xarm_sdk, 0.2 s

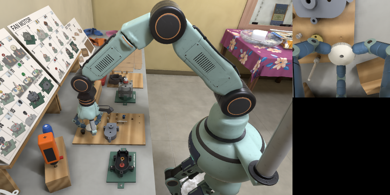R 528 -41 63, 0 0 -100, 56 83 0, 40, tips 0 -28 132, 25 15 132, -25 14 132. Base. Camera 357 527 671, -9 -80 -60, -100 5 8
arm.set_servo_cartesian([528.0, -40.8, 63.2, 179.9, 0.2, 145.7])
arm.set_gripper_position(242)
arm.move_thumb(0.0, -27.5, 132.4)
arm.move_index(24.8, 14.7, 131.9)
arm.move_middle(-24.5, 14.0, 131.9)
base.move(0.0, 0.0, 0.0)

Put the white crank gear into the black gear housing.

arm.set_servo_cartesian([516.5, -26.8, 105.2, 179.9, -0.3, 140.2])
arm.set_gripper_position(155)
arm.move_thumb(0.0, -23.9, 130.1)
arm.move_index(20.4, 11.8, 129.8)
arm.move_middle(-20.1, 11.3, 129.8)
base.move(-0.1, 0.0, 0.0)
